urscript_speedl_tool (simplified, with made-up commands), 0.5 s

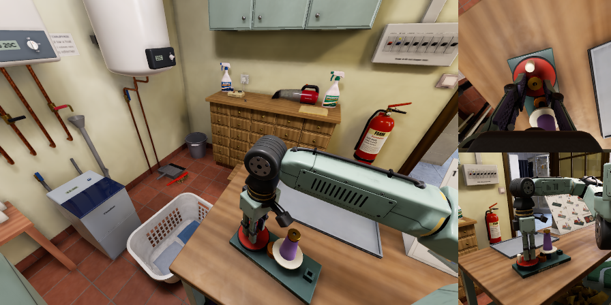R 73 444 274, 0 100 0, 80 0 60, 32. Base. Camera 1355, 0 57 82, 100 0 0

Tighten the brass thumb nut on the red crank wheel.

speedl(in_tool([0.003, 0.007, 0.000, 0.00, 0.01, -2.17]), a=5)
rq_move(185)
set_base([0.000, 0.000, 0.000])
